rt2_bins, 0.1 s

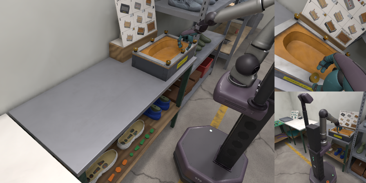R 441 -35 974, 0 0 -100, 100 -10 0, 37, tips 15 21 124, 23 73 125, 6 72 125, -10 40 66, -22 39 60. Base. Camera 57 1066 1509, 42 -64 -64, -81 -59 7

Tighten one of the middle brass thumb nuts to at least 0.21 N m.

0 129 128 126 128 128 128 158 128 128 128 128 128 128 128 128 128 128 128 128 128 128 128 128 128 128
